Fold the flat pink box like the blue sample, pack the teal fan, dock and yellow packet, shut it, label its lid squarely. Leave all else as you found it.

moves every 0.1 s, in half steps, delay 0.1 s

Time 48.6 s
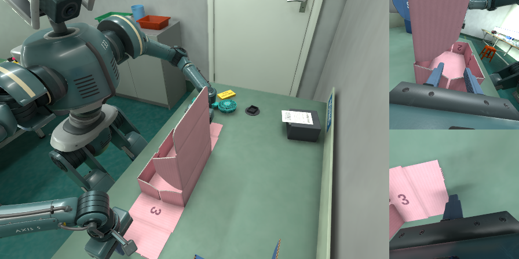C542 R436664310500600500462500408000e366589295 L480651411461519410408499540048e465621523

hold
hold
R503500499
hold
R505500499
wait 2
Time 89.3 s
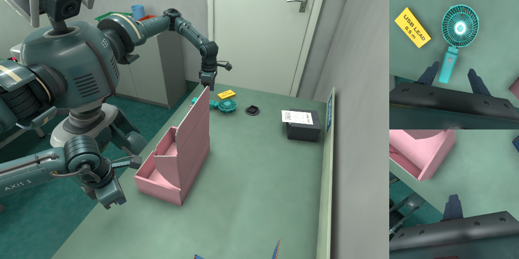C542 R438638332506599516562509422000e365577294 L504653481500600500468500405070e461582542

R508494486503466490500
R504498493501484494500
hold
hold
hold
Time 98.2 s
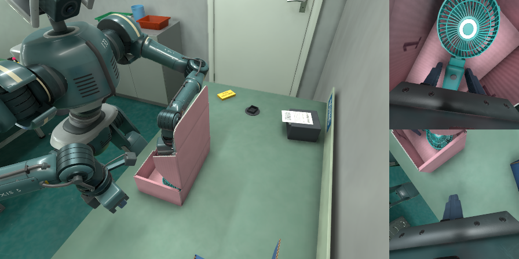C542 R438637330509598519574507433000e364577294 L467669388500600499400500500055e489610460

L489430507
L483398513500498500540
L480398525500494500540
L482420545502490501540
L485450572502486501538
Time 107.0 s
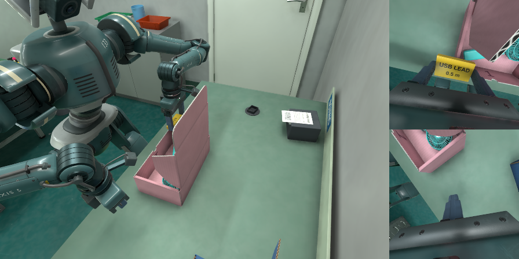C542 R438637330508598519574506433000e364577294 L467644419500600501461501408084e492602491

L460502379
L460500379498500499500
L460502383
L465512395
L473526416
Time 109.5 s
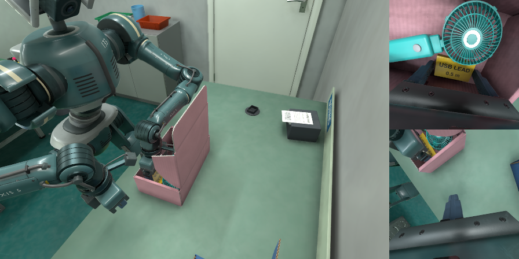C542 R438637330508598519574507433000e364577294 L452670377500600500462500408093e483612445

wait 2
L500498500
L500492500
L500470500
L502426501
L503396507500500500497
L506400522500502500500
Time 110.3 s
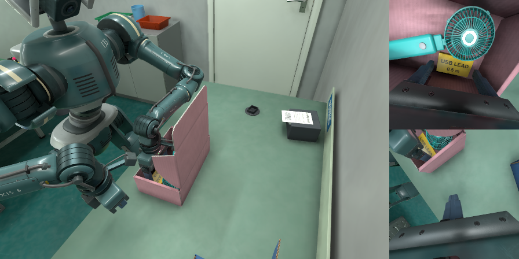C542 R438637330508598519574507433000e364577294 L452662377500600500462500408093e485609445

L508424545500504500497
L514452574502506501497e531476561
L521476598502508501497e533484589
L523492614502510501497
L524500621502512501497
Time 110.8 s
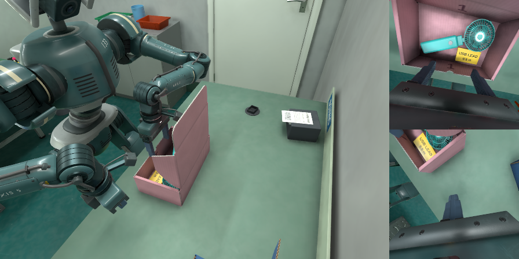C542 R438637330509598519574507433000e364577294 L456644395500600500457500410084e493601463

L529502624502512501497
L532502622500512500497
L539504618500512500497
L546504614502512501497
L559502605501510498497
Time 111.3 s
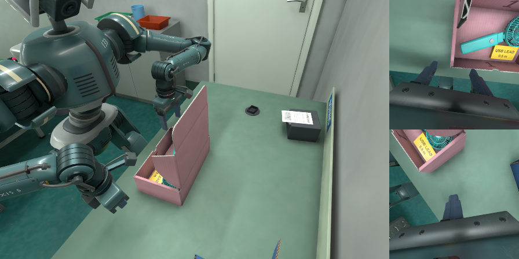C542 R438637330509598519574507433000e364577294 L464644424500600499448499415078e493599493

L571504591498508496497
L587508577495508492497
L600510562493506489497
L613510549492506486500
L619510543490504485500
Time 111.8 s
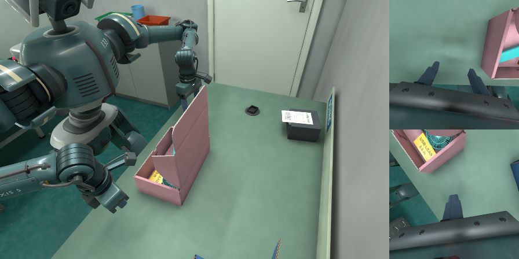C542 R438637330509598519574507433000e364577294 L485645447505600495442499419070e479591525

L620512541490504485500
L620512541489504484500
L618510540489504484500
L618510540489504484500e494494506
L619510538488504486500e504496498
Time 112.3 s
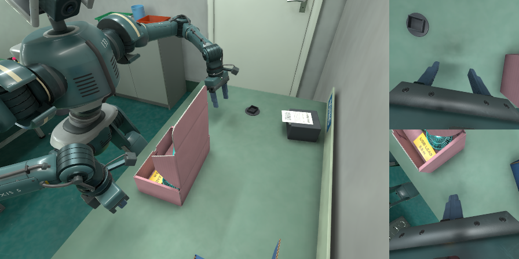C542 R438637330509598519574507433000e364577294 L518648458518597485438499421070e472588532

L619510538489504484500
L614510535490504485500
L597508529491504488500
L569508520493502491500
L541504510497502493500
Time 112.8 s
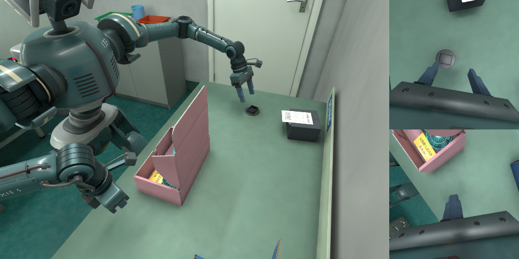C542 R438637330508598519574507433000e364577294 L548651468529592474435499424070e475589530

L517502503498500496500
hold
hold
L499500497
hold
hold
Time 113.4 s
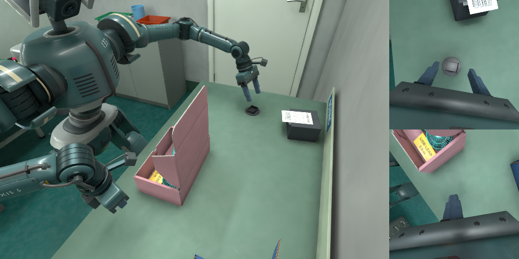C542 R438637330508598519574507433000e364577294 L554651469532591472435500424070e476590528

hold
L500516500500494500500
L499532502500490500500
L498550503500486500500
L501556503500486500500
L499556502
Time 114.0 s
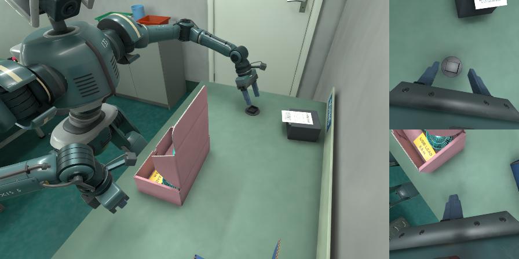C542 R438637330508598519574507433000e364577294 L554657470534591475440500420070e476592528

L499546502
L499534502
L500522500
hold
hold
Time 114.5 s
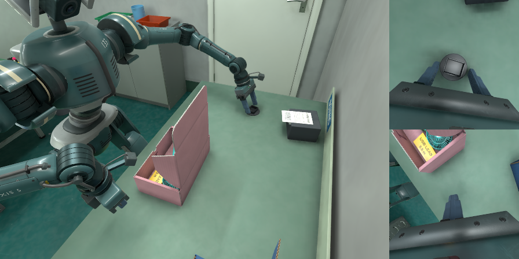C542 R438637330508598519574507433000e364577294 L553669470534591476443500418070e477596526

L500500500501500498460
L500500500500500500460
L500500500500500500460
L500500500500500500460
L500500500500500500460
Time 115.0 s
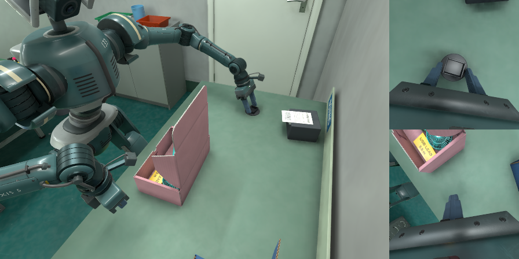C542 R438637330508598519574507433000e364577294 L553669470535591476443500418050e477596526

L500500500500500500490
L500498500500500500490
L500490500500500500490
L500476500
L500456500
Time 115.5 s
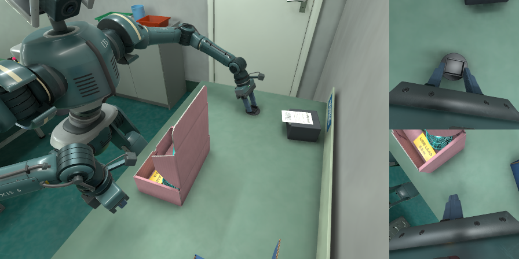C542 R438637330508598519574507433000e364577294 L553667470535591476443500418045e477596526

L500438500
L500428500
L501430498e497472510
L500448500
L500468500
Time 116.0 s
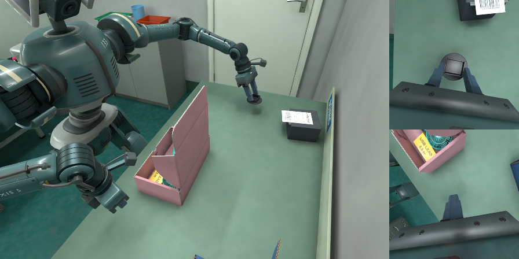C542 R438637330509598519574507433000e364577294 L554651470535591476443500418045e475590529

L500486500
hold
hold
L485500494502498501500
L467498485501496503500
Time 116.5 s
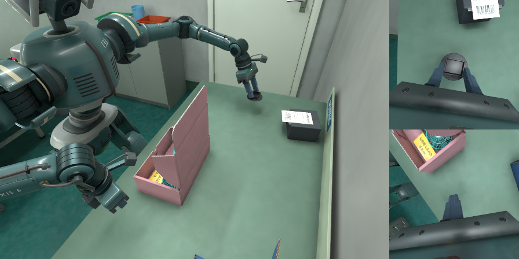C542 R438637330508598519574507433000e364577294 L553648470535591476443500418045e475589529

L436494474501494505500
L410492463504492509500
L394492456506492510500
L389492453504492509500
L387492451504490509500
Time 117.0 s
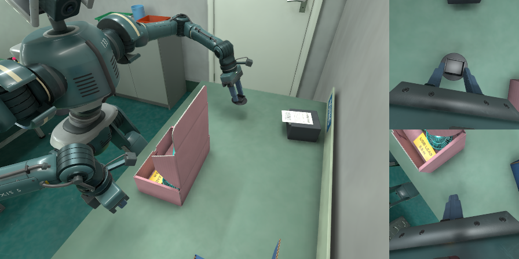C542 R438637330508598519574507433000e364577294 L532646461530593481449499414045e472587532

L387490451506490510500
L386490449506490510500
L386490449506490510500
L387492447506490510500e536512463
L394492444504492509500e544514449
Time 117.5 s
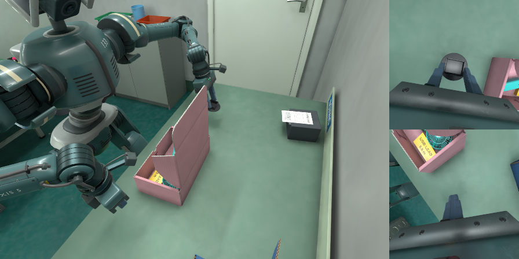C542 R438637330508598519574507433000e364577294 L501644448524596488457500410045e474589530

L407492433503494507500
L420496420502494504500
L435498406
L447500394498498499500
L462504387497500493500e539526360
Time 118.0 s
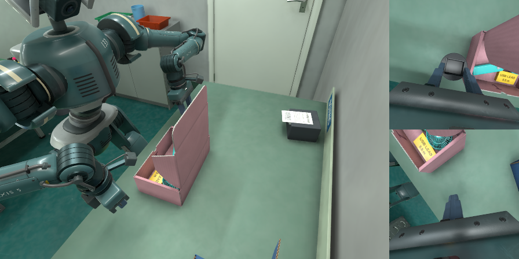C542 R438637330508598519574507433000e364577294 L478642427521597492462500408045e489596507

L480510386494500490500e524518370
L504522391491500483500
L526534401490502478500
L535548430491502480500
L534558462492502486500
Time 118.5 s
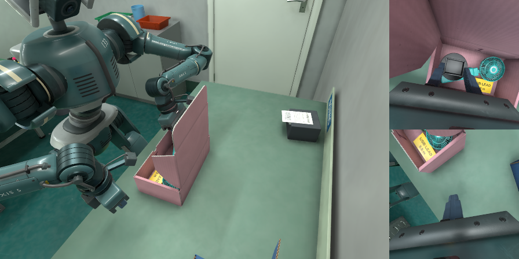C542 R438637330508598519574507433000e364577294 L478648399534593486462501408045e494602475

L525568485495502492500
L514572497498500496500
L504562500e491522504
L502548501
L502530501
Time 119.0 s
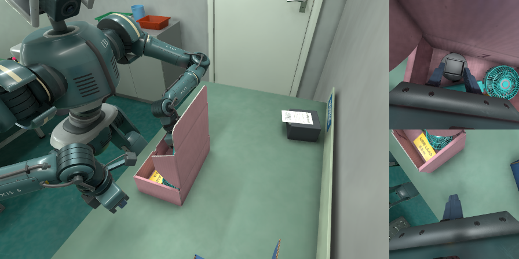C542 R438637330508598519574507433000e364577294 L482665396539591484462500408045e491610473

L500516500
L502506501
L500502500
hold
hold
R517500499509496501540 L500502500501500498517
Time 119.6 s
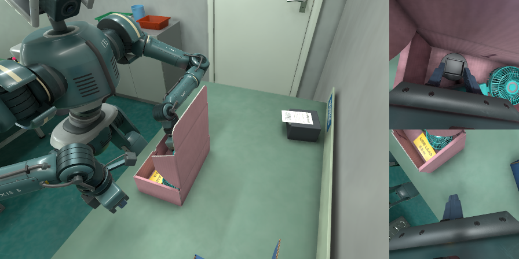C542 R438637330508598519574507433000e364577294 L482668396539591484462500408045e490611474

R541502497521492501540
R575504496540486498540 L500502500500500500500
R600502492554482495540 L500498500
R608500490555482493540 L499490502
R603498491553484492540 L499480502
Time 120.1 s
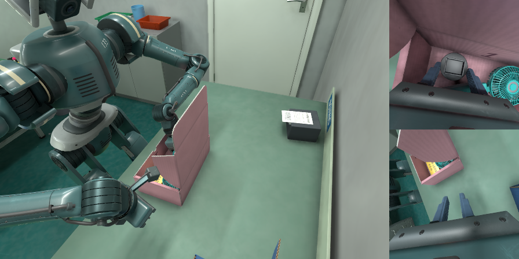C542 R456637328506586550581525447031e376579294 L482668396539591484462500408062e490611473

R583498493545486492535 L488452505501500503500
R560500494532492493500e571524521 L473416510504500509460e515464495
R534500497519496495500 L455396517509504520460e518454492
L437402523515510530460e517452487
R503500499 L440412518515526530460e520438493
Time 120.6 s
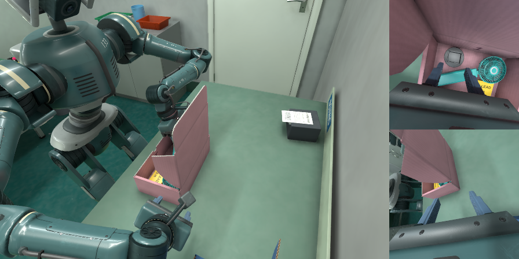C542 R473637327505566575587534464070e397587299 L475649399529595487460500409046e493605473

L459418506512546526460e517438499
L478426498508562518467e511448504
L486428492502574515500
L490426489498576511500
L494424487494576510500
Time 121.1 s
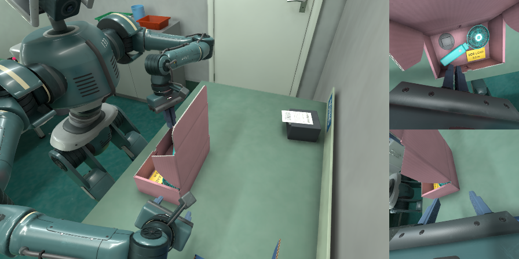C542 R473637326505567574587534463070e398587299 L466626399503599486416495446000e497589473

L499420486489574507500
L506414482482572503500
L513404478472570500500
L520396475465570496500
L532400473463562492500
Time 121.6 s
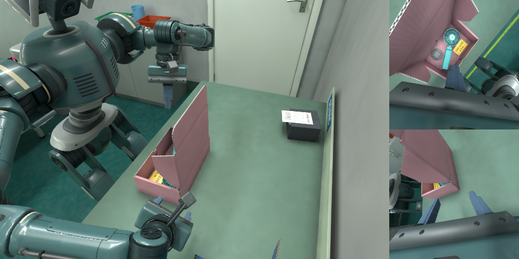C542 R473637326506567574587534463070e398587299 L467604395488595472401489505000e497583475

L547414468466550491500
L567438458475532495500
L582466451485516498500
L578486455491506499500
L558494469
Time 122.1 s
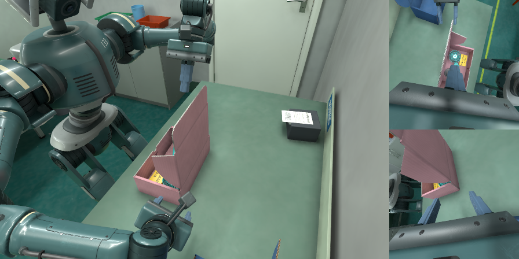C542 R473637326506567574587534463070e398587299 L484587384480587455408499539000e498580473

L531498483
L511502493
L503502499
hold
hold
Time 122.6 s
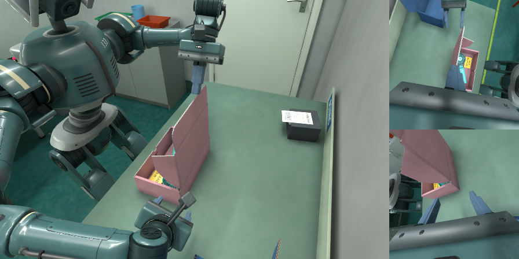C542 R473637326506567574587534463070e398587299 L490586381481587454408500539000e497580469

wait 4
R501500498
hold
hold
L498502499
L493510503
L488518505
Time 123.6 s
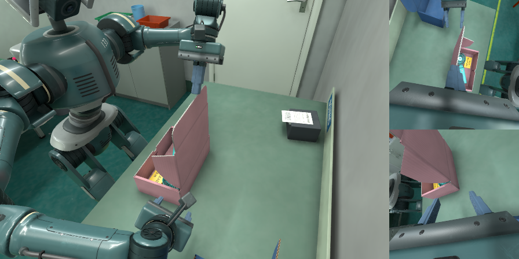C542 R473637326506567574587534463070e398587299 L490586381481587454408500539000e497580469

L491522504
L495522501
L487514506
L475510511500500500500
L459514518
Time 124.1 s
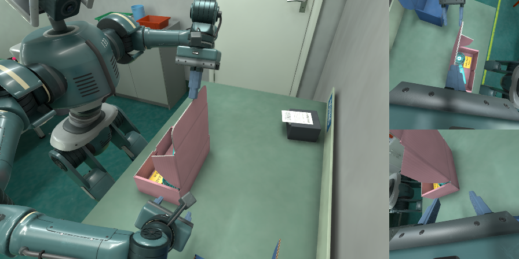C542 R473637326506567574587534463070e398587299 L487590382481587454408500539000e497583472

L448518520
L454524519
R502502501 L460528516e499510521
R507502511501500503500 L459536518
R516504528501500505500 L454544519
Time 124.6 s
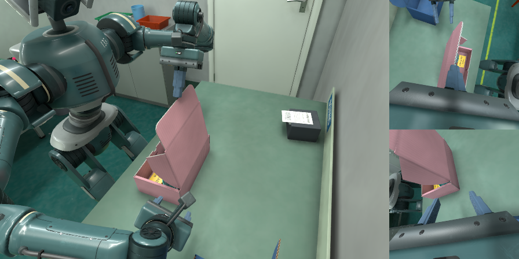C542 R473637326506567574587534463070e398587299 L475592387481586453408501539000e497585476

R529506552503500507500 L455556517
R541508576504500509500 L460562516
R545508592504500509500e555506525 L460562516
R546510599505500512500e559506533 L459564518
R534516599509500517500e559514537 L454562519
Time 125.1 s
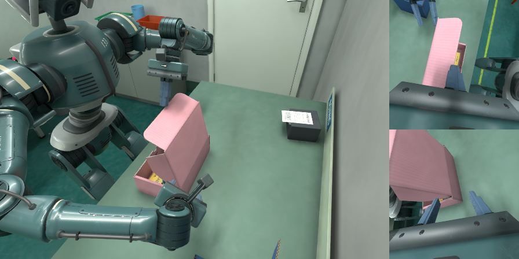C542 R482639345500565576584541465070e411589305 L462606393480586454408500539000e496593482

R520524600510500522500 L450560522
R501532596511500528500 L447564522504500505500
R489534589512502530500 L451568520509500508500
R487528565511502525500 L460574516512500507500
R491516539507500516500 L470572512512502507500
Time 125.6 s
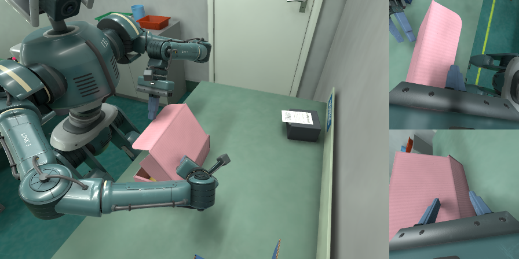C542 R485645368487556582573561469070e420595313 L450621398478587456408496539000e494601484

R495508520502500508500 L484546507
hold
R501500498500500500500
R501500498 L503502499
R497500501 L503502499501500498500
